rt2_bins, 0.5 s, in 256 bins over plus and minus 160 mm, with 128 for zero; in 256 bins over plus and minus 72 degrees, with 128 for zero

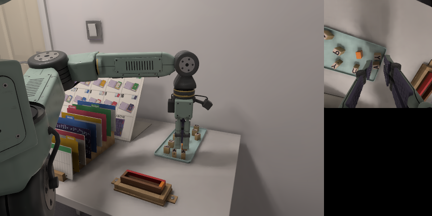R 681 -89 69, 0 1 -100, -94 -35 0, 27. Base. Camera 116 -279 387, 86 40 -33, 42 -91 0

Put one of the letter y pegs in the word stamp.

0 130 127 107 128 128 128 197 128 128 128
